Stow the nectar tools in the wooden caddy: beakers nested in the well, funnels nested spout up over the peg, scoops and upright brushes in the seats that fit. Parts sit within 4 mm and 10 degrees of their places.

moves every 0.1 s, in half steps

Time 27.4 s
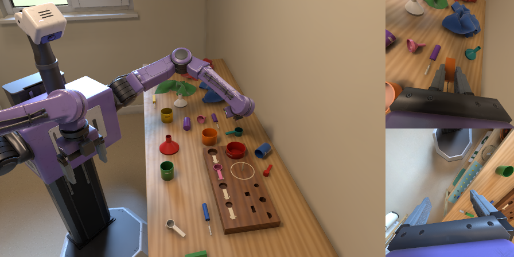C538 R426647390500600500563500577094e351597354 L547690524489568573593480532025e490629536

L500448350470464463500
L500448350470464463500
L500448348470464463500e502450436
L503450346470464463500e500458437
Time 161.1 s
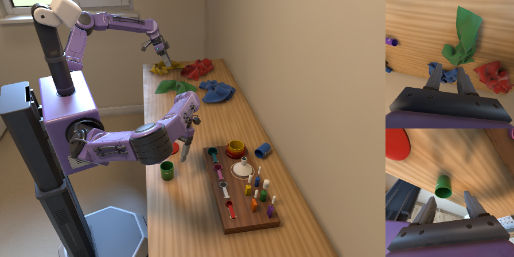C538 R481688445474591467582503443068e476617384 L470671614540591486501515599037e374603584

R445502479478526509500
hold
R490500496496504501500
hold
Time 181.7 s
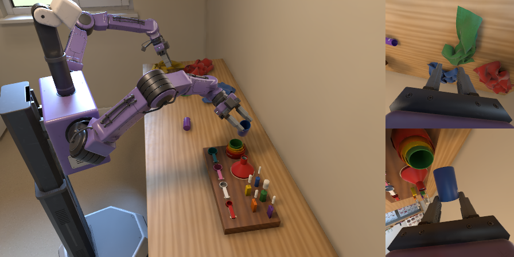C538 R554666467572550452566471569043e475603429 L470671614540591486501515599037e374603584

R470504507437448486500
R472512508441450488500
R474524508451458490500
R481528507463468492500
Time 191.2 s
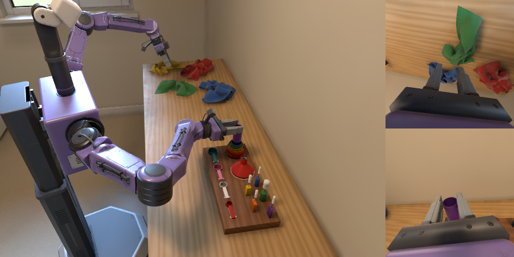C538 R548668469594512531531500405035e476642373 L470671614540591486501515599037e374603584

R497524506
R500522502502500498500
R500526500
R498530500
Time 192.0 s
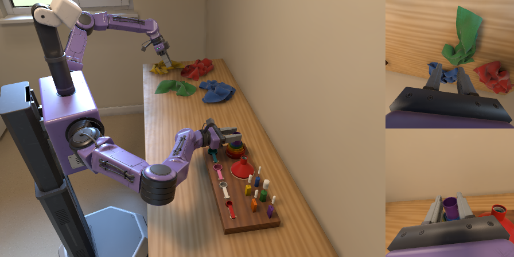C538 R548679470594511531531501405035e478645375 L470671614540591486501515599037e374603584

R500536500
R500536500
R500528500
R500520500
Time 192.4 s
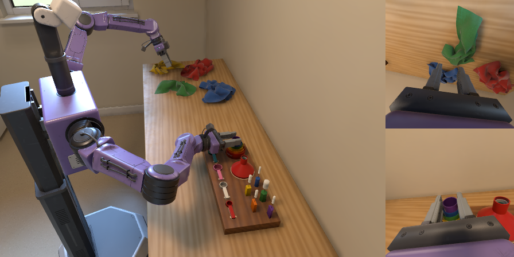C538 R548684470594511531531502405035e479647376 L470671614540591486501515599037e374603584

hold
hold
hold
R498498500500500500514
hold
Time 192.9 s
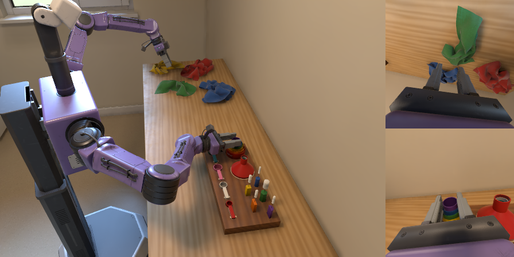C538 R548685470594511531531501405043e480647377 L470671614540591486501515599037e374603584

hold
R500500500
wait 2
R497474504500500502500 L484498501503500509540
R490448511497500506540 L467496503505502517540
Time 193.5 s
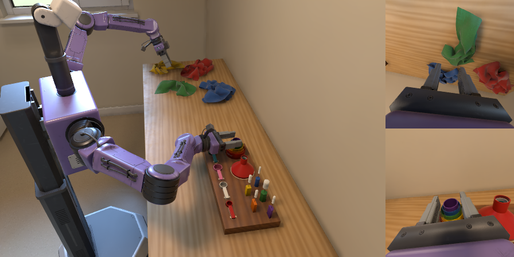C538 R548683470594511531531502405049e480647377 L469671614538591487501514599058e374603584

R475426528495500515540 L449496504508502524540
R456426548492500527540 L443496503510502526521
R443430566488500537500 L447496504510502526500e494482485
R435440575485498542500e522444552 L457498505507502521500e498486488
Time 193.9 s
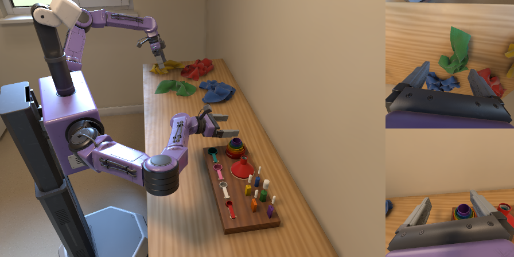C538 R541671478591527530531502405094e480640379 L460670614525597492501509600094e374600581

R431448578485498544500 L471500503504502515500e499494494
R429452578485498544500
R427454577485500544500 L496500499
R427456575485500544500
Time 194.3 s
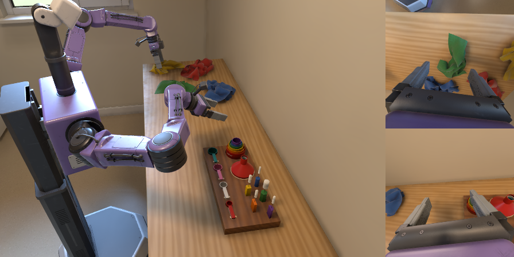C538 R529663491581552527531501405094e484630390 L457670615520598492501508600094e374599580

R429460574485500544500
R432464570485498542500
R442470557488498537500
R454476545492498527500
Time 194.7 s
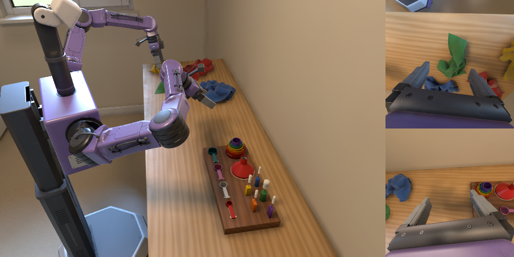C538 R518657502567571522532500405094e485621405 L457670615520598492501508600094e374599580

R473486526495500515500
R488492512
hold
R500500500
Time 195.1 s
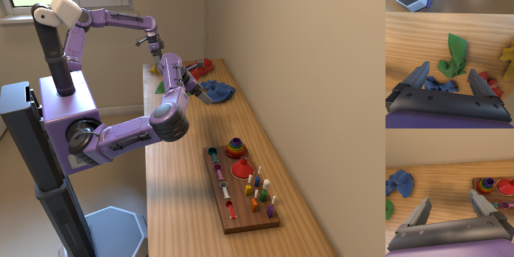C538 R516656505563574521531500405094e485619409 L457670615520598492501508600094e374599580

hold
hold
hold
hold
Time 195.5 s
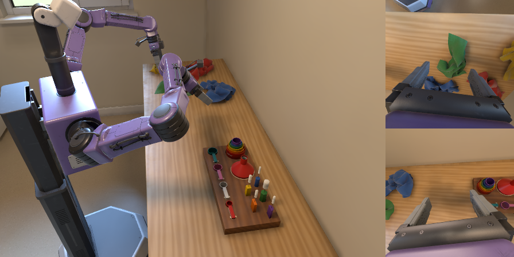C538 R515656505563574521531501405094e485619409 L457670615520598492501508600094e374599580

hold
hold
hold
hold
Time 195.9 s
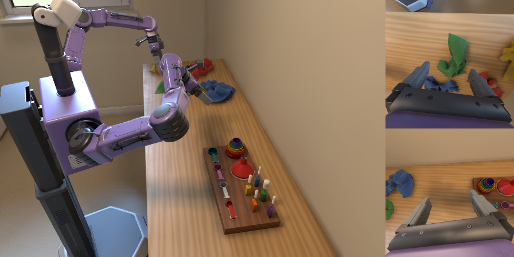C538 R516656505563574522531501405094e485619409 L457670615520598492501508600094e374599580

done
